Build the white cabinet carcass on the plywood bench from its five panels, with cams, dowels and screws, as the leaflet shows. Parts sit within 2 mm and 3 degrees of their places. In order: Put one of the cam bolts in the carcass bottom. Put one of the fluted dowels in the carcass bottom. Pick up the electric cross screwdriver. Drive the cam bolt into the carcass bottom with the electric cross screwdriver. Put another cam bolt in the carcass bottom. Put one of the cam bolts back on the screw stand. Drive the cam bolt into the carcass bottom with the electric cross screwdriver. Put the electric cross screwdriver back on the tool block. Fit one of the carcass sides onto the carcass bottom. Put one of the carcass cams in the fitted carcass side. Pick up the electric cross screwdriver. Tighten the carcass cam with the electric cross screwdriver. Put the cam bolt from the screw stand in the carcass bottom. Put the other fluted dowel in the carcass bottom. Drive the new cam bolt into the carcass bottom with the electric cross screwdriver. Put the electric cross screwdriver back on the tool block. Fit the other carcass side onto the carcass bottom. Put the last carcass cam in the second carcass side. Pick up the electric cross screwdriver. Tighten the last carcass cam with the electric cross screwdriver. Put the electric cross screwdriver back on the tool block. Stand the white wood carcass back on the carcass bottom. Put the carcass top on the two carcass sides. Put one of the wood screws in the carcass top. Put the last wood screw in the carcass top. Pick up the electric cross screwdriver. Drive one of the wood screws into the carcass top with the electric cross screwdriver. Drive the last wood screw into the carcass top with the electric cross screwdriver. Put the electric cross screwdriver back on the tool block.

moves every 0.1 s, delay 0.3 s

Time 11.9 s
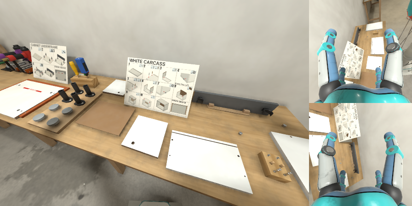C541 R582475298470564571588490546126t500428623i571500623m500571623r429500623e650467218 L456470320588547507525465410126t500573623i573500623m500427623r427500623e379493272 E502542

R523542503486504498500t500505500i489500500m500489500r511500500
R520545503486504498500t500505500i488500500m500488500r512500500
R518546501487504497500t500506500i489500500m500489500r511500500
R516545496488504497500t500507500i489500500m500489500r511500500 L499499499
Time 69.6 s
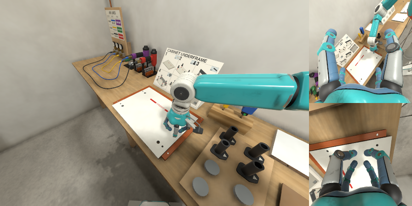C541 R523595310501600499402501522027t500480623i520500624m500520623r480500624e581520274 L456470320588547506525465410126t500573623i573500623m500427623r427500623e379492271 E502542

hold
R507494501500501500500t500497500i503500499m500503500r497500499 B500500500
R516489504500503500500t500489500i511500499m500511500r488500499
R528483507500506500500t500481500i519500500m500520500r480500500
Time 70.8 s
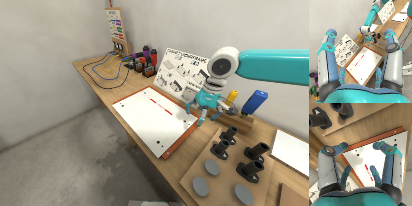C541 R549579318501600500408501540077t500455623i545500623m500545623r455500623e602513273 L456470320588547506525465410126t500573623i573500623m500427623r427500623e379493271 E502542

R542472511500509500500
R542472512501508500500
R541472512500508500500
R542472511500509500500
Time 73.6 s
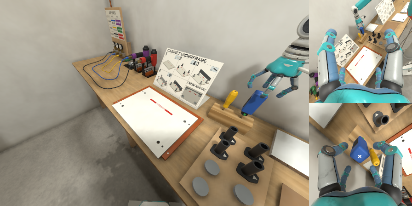C541 R611562334499600500425499566077t500455623i546500623m500545623r455500623e627495264 L456470320588547506525465410126t500573623i573500623m500427623r427500623e379493271 E502542

hold
hold
R500504499t500504500i496500500m500496500r504500500
R500510499t500505500i495500500m500495500r505500500
R500516499t500505500i495500500m500495500r505500500
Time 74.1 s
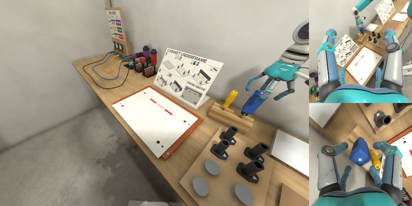C541 R611564335500600500424499565077t500455623i546500623m500545623r455500623e626496265 L456470320588547506525465410126t500573623i573500623m500427623r427500623e379493271 E502542

R500519499t500505500i495500500m500495500r505500500
R500517499t500505499i493500499m500493499r507500499
R500512499t500517496i476500494m500476494r524500494
R500506499t500505499i494500499m500494499r506500499
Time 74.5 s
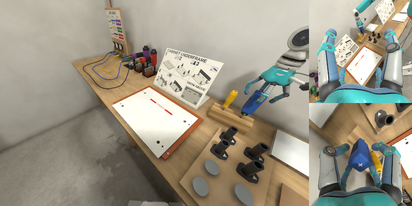C541 R611570334499600500424500565068t500459623i541500623m500541623r459500623e625499265 L456470320588547506525465410126t500573623i573500623m500427623r427500623e379493271 E502542

Rt500496501i504500501m500504501r495500501
Rt500491502i512500503m500512503r488500503
Ri508500502m500508502
Rt500504501i496500501m500496501r504500501
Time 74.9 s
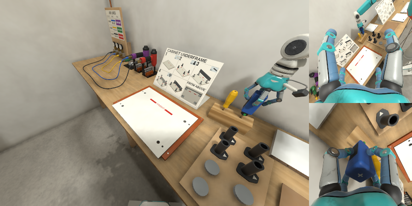C541 R611575335499600500424499565045t500470621i528500621m500528621r472500621e623501265 L456470320588547506525465410126t500573623i573500623m500427623r427500623e379493271 E502542

Rt500505500i495500500m500495500r505500500
Rt500505500i495500500m500495500r505500500
Rt500506500i495500500m500494500r505500500
Ri495500500r505500500
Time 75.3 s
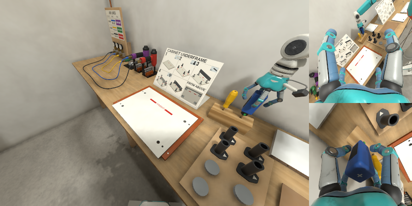C541 R611575335500600500424499565057t500465623i535500623m500535623r465500623e623501265 L456470320588547506525465410126t500573623i573500623m500427623r427500623e379493271 E502542

Rt500505500i495500500m500495500r505500500
Rt500506500i495500500m500494500r505500500
Rt500506500i495500500m500494500r505500500
Rt500501500i495500500m500499500r505500500
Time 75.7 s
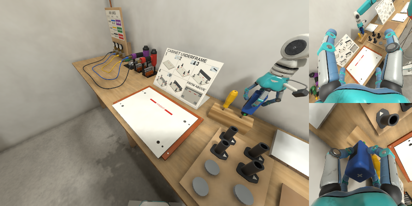C541 R611575335499600500424499565044t500471623i529500623m500529623r470500623e623501265 L456470320588547506525465410126t500573623i573500623m500427623r427500623e379493271 E502542

Rt500503499i498500499m500497499r502500499
Rt500519490i475500487m500473486r526500487
Rt500534478i457500467m500455466r543500467
Rt500541466i451500449m500450447r550500449
Rt500540467i452500451m500450449r549500451
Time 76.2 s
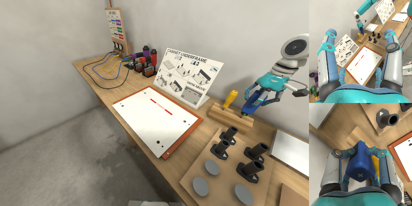C541 R611575335500600500424499565040t500474624i526500624m500527624r473500624e623501265 L456470320588547506525465410126t500573623i573500623m500427623r427500623e379493271 E502542

Rt500539468i452500452
Rm500451450r548500452
hold
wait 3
R500496499
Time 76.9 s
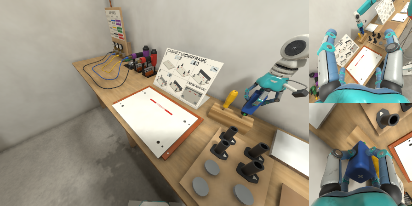C541 R611575334499600500424499565035t500477622i524500622m500525622r476500622e623502265 L456470320588547506525465410126t500573623i573500623m500427623r427500623e379493271 E502542

hold
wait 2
R500489499
R500479499
R500466499
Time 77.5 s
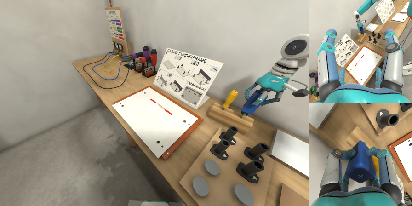C541 R611575334499600500424499565035t500477622i524500622m500525622r476500622e623501265 L456470320588547506525465410126t500573623i573500623m500427623r427500623e379493271 E502542

R499455499
R500449499
R499452499
R499464499
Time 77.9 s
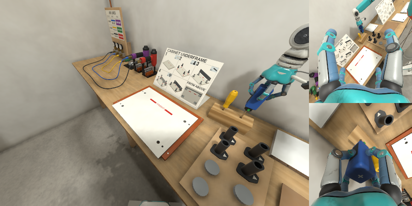C541 R611565334500600500424500565035t500477622i524500622m500525622r476500622e625498264 L456470320588547506525465410126t500573623i573500623m500427623r427500623e379493271 E502542

R500475499
R500486499
hold
hold
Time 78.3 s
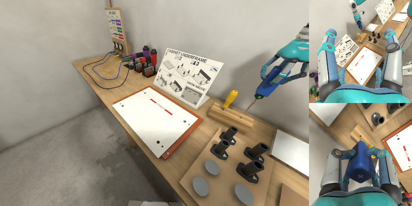C541 R611547334500600500424500565035t500477622i524500622m500525622r476500622e630490264 L456470320588547506525465410126t500573623i573500623m500427623r427500623e379493271 E502542

hold
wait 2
R500499498
hold
hold
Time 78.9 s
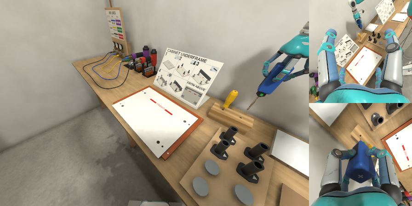C541 R611545334500600500424500565035t500477622i524500622m500525622r476500622e630489264 L456470320588547506525465410126t500573623i573500623m500427623r427500623e379493271 E502542

hold
R500492499
R500485499e502491501
R500476499e503487501
